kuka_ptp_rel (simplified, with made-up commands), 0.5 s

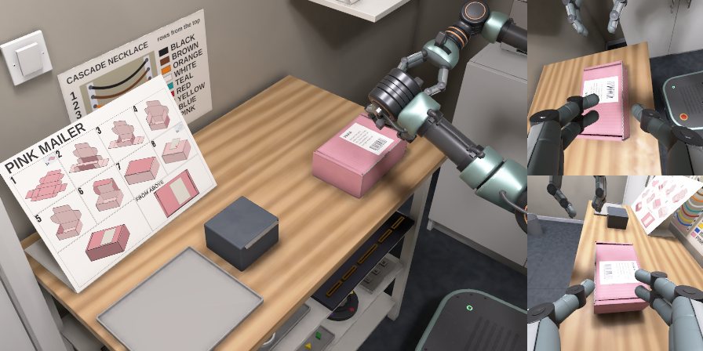R joints -7 2 108 57 -80 5, 441 -57 188, 26 81 -53, 96 -18 20, 50, tips 0 -35 145, 12 32 147, -12 33 147. L joints -8 13 121 51 -90 0, 408 134 204, 21 -63 -75, -92 12 -37, 40, tips 0 29 146, 12 -28 147, -12 -28 146. Torso joints 854. Base. Camera 63 1114 927, 44 -62 -65, -82 -57 -1

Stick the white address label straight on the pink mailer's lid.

R: PTP_REL {A1 -3.20, A2 15.98, A3 7.34, A4 7.81, A5 1.56, A6 13.96}
R: GRIP(50.4)
L: PTP_REL {A1 0.06, A2 0.18, A3 -0.15, A4 0.20, A5 0.12, A6 0.00}
L: GRIP(40.1)
